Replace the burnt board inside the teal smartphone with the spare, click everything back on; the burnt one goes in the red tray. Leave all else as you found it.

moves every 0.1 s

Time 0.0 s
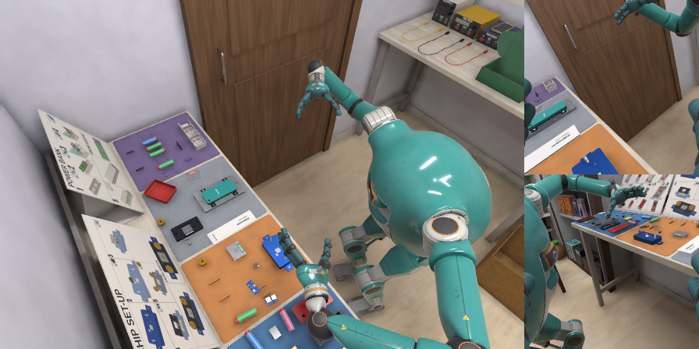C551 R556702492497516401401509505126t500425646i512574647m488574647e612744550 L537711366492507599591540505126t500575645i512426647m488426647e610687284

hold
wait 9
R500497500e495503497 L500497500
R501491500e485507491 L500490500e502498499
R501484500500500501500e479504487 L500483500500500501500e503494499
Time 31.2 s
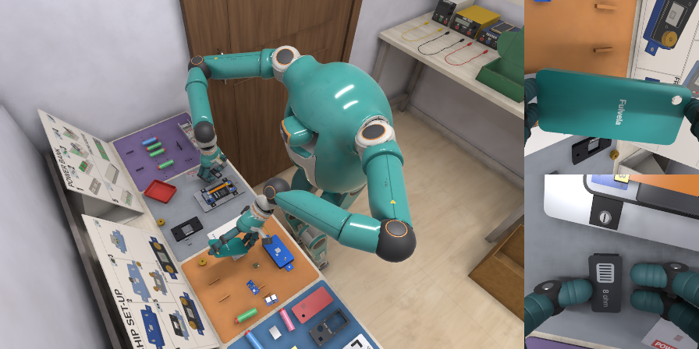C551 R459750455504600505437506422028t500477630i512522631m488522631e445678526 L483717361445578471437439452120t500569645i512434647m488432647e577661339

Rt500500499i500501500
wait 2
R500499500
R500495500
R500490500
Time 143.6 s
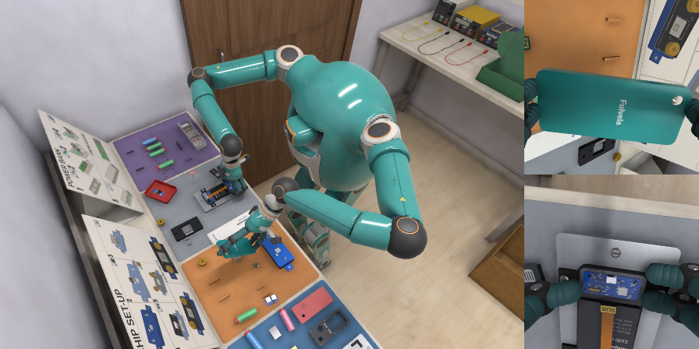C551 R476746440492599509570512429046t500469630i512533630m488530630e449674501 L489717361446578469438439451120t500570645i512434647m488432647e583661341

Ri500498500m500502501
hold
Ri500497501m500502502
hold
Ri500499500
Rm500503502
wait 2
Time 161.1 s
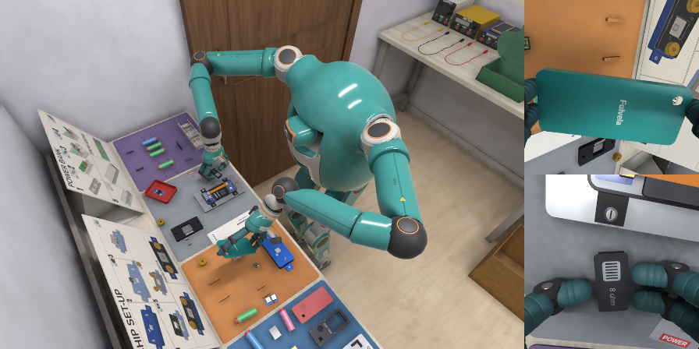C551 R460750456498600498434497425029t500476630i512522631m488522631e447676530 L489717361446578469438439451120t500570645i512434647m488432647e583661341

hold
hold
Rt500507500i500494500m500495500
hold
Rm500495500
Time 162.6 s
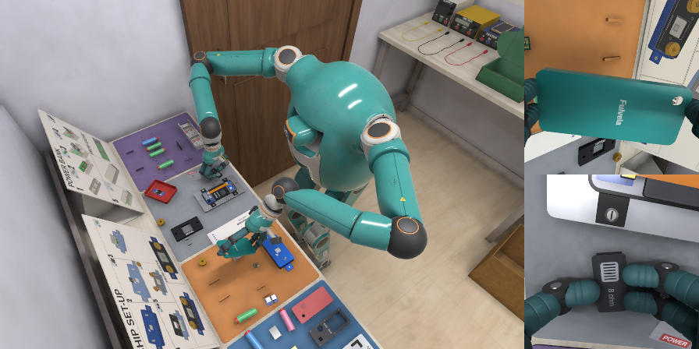C551 R460750456498600498434497425016t500483629i512516630m488516630e447676530 L489717361446579469438439451120t500570645i512434647m488432647e583661341

R501491499i500498500
R503485496500501500500t500502499i500497499m500498499
R508481491500504500500m500498499
R514481484501506499500t500503499i500497499m500498499
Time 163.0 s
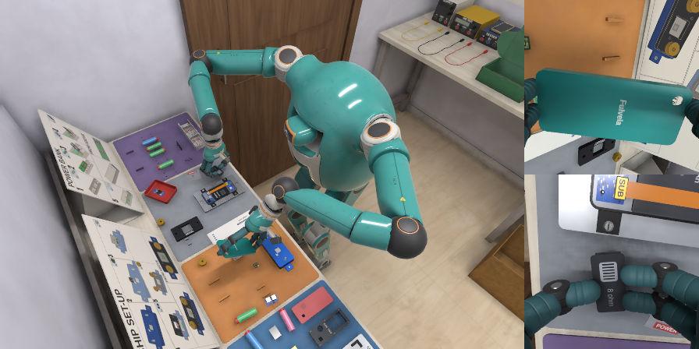C551 R463743454498600498431497428015t500483629i512515630m488515630e446673528 L489717361446578469439438451120t500570645i512434647m488432647e583661341

R519485478501507499500e498494473
R523491473500509500500
R523498474500510500500
R520504478500509500500
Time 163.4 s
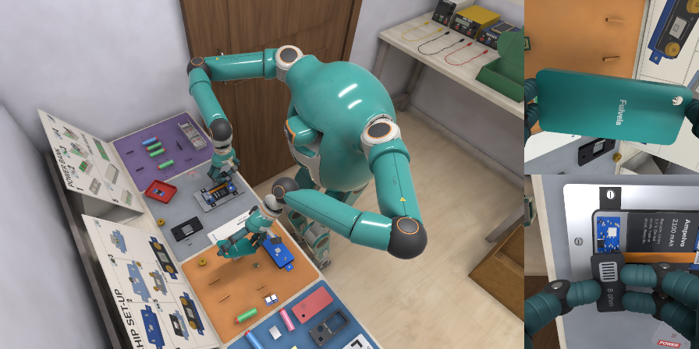C551 R472740443498600499422498438015t500483629i512514630m488515630e446673515 L489717361446578469438439451120t500570645i512434647m488432647e583661341

R514507484500506500500
R508507491
R503506496500501499500
R501504499
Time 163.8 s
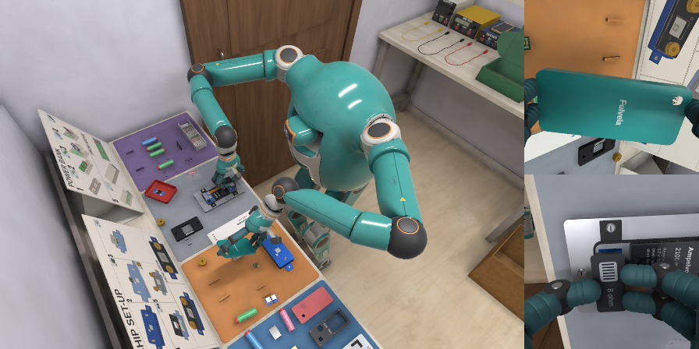C551 R475743439499600499419499441015t500483629i512514630m488515630e447675509 L489717361446578469438438451120t500570645i512434647m488432647e583661341

hold
hold
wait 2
R499502500500501500500m500498499
R499503499500501499500
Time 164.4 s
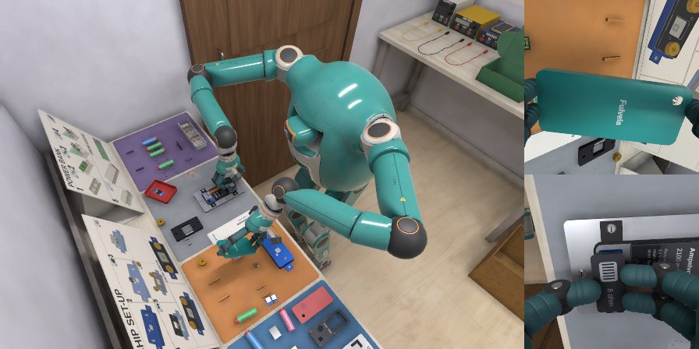C551 R475743439499600499419499441015t500483629i512514630m488515630e447676509 L489717361446578469439438451120t500570645i512434647m488432647e583661341

R499505499501502498500
R498506499501502497500
R499506499
R500504499500501499500
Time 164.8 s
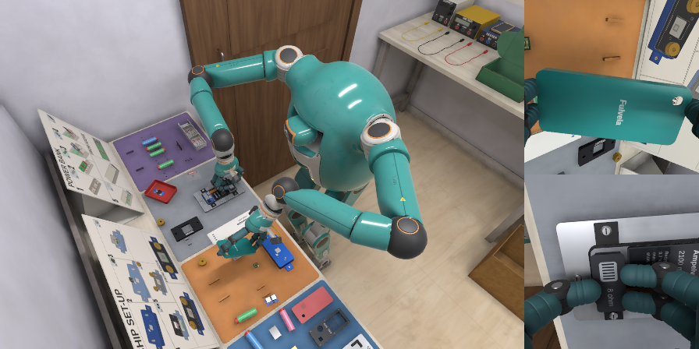C551 R475745439502600500417502444015t500483629i512514630m488515630e447677509 L489717361446578469438439451120t500570645i512434647m488432647e583661341

R500503500
R500502500m500498500
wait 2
Rt500502499i500499500m500499500
Rt500498500i500503500m500502500
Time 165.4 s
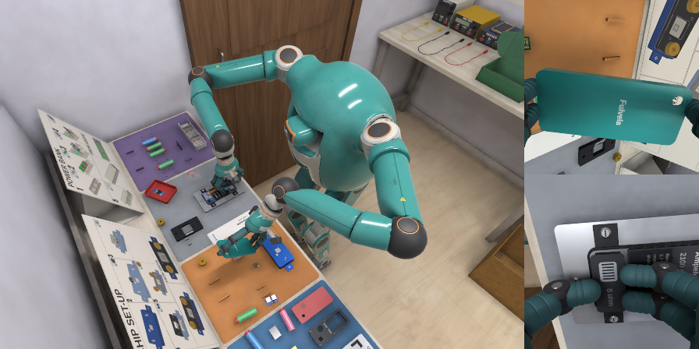C551 R475746439502600500417502444015t500483629i512514630m488515630e447678509 L489717361446578469438439451120t500570645i512434647m488432647e583661341

Rt500494501i500507501m500506501
Rt500493502i500508501m500507501
Rt500493502m500507501
Rt500496500i500504500m500506501
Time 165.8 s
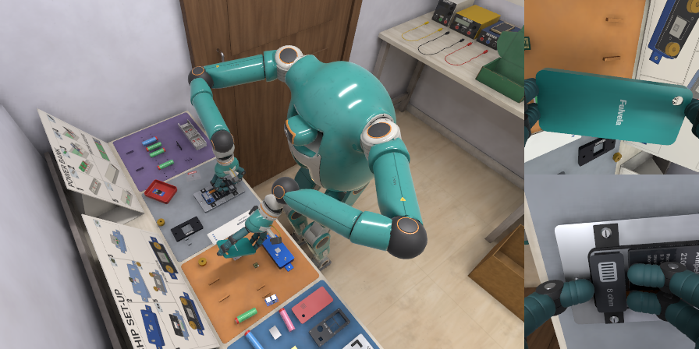C551 R475746439503600500417502444024t500478630i512520631m488519630e447678509 L489717361446578469438439451120t500570645i512434647m488432647e583661341

Rt500499499i500503500m500506501
hold
Ri500502500
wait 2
Ri500500501m500503502
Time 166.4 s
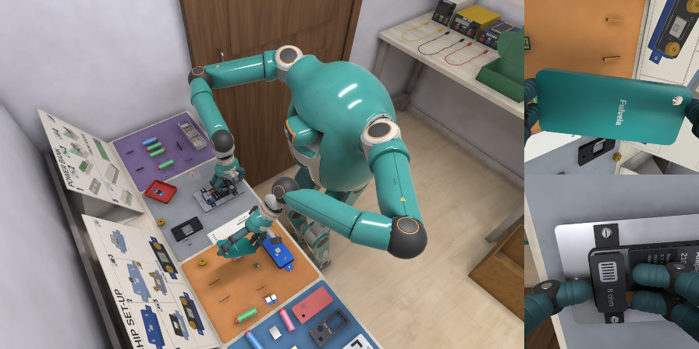C551 R475746439502600500417502444030t500476630i512524630m488523630e447678509 L489717361446578469439438451120t500570645i512434647m488432647e583661341

R499498500i500499500
R499495500m500502502
R500494500i500499500
R500495500m500498499
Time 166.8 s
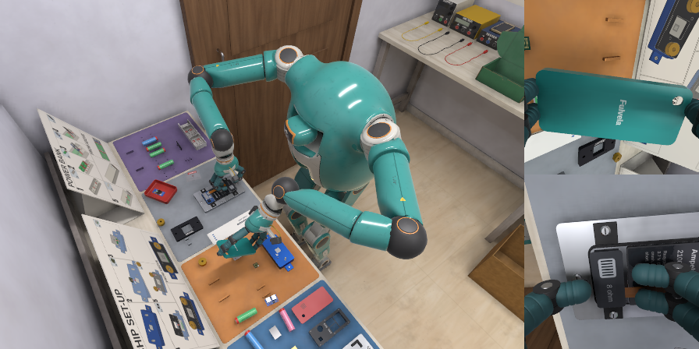C551 R475744439503600500417502444031t500476630i512523631m488525632e447677509 L489717361446578469438439451120t500570645i512434647m488432647e583661341

R500497499m500497499
hold
hold
hold
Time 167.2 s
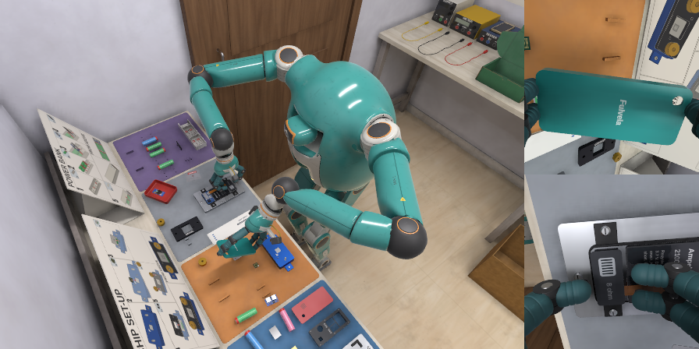C551 R475744439503600500417502444030t500476630i512523631m488523631e447677509 L489717361446578469439438451120t500570645i512434647m488432647e583661341

R505500503500498500500
R509501507501497500500
R510502508502497500500
R510504507502498500500
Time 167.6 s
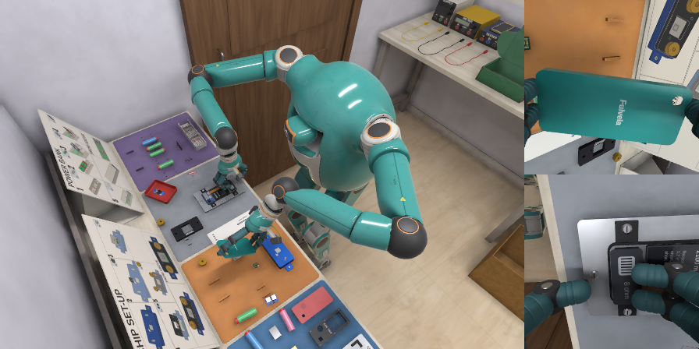C551 R478744441502600502419503441030t500476630i512523631m488523631e447677509 L489717361446578469439438451120t500570645i512434647m488432647e583661341

R507506504
R502506501 Lt500487503m500508501
R500505501
R500505501
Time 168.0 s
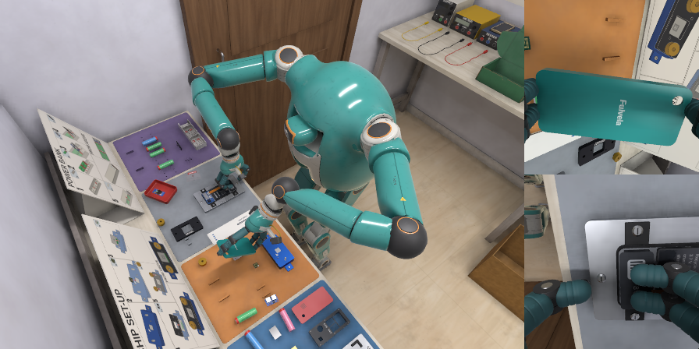C551 R479746442502600502419503441029t500476630i512522630m488522630e447678509 L489717361446578469439438451120t500570645i512434647m488432646e583661341

R500505501i500501501
R501505501
R501506500i500502502
R502506500m500502502
R502506500i500503503m500502503
R502507500
